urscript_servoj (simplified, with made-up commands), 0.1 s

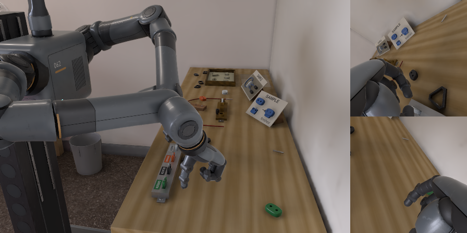R joints 58 77 -57 102 101 -59 -4, 590 -247 132, -21 3 -98, 74 66 -14, 39, tips 17 8 123, 27 84 125, 6 44 75, -13 40 67. L joints 108 21 -107 84 -91 100 -48, 475 21 102, -10 23 -97, -54 -83 -15, 3, tips 17 -32 108, 25 -60 109, 6 -44 74, -13 -40 67. Torso joints 613. Base. Camera 682 -889 592, -21 89 -40, 98 22 -2
right: servoj([1.0153, 1.3354, -0.9975, 1.7726, 1.7560, -1.0327, -0.0775])
right: rq_move(151)
right: set_thumb([0.017, 0.008, 0.123])
right: set_index([0.027, 0.084, 0.125])
right: set_middle([0.006, 0.044, 0.075])
right: set_ring([-0.013, 0.040, 0.067])
left: servoj([1.8873, 0.3715, -1.8657, 1.4738, -1.5901, 1.7465, -0.8368])
left: rq_move(246)
left: set_thumb([0.017, -0.032, 0.108])
left: set_index([0.025, -0.060, 0.109])
left: set_middle([0.006, -0.044, 0.074])
left: set_ring([-0.013, -0.040, 0.067])
set_torso([0.613])
set_base([0.000, 0.000, 0.0000])

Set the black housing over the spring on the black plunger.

right: servoj([1.0582, 1.2522, -1.0713, 1.8290, 1.5485, -0.9426, 0.0552])
right: rq_move(150)
left: servoj([1.8987, 0.5295, -1.9086, 1.6072, -1.6286, 1.7089, -0.8575])
left: rq_move(247)
left: set_thumb([0.017, -0.033, 0.108])
left: set_middle([0.006, -0.044, 0.075])
set_base([0.000, 0.000, 0.0003])
